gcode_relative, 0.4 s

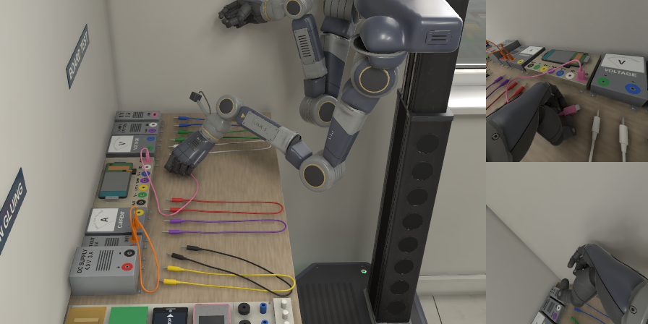R 433 -226 331, 89 19 -42, 21 -98 0, 14, tips 17 27 106, 17 68 108, 6 43 74, -10 40 66, -21 39 60. L 553 23 -4, 30 -29 -91, -68 -73 1, 10, tips 17 -29 106, 18 -65 108, 7 -44 74, -10 -40 66, -22 -39 60. Base. Camera 422 1518 999, -3 -83 -55, -100 3 1

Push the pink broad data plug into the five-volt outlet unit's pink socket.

T1 G91 G1 X0.0 Y0.0 Z0.0 A0.0 B0.1 C0.0 S14.2
T2 G91 G1 X0.0 Y0.0 Z0.0 A0.0 B0.0 C0.0 S2.9
T2 M100 (thumb) 0.4 -4.6 -1.7
T2 M100 (index) 0.7 6.5 -1.5
T2 M100 (ring) 0.0 0.0 -1.2
T2 M100 (little) 0.6 0.1 -1.4
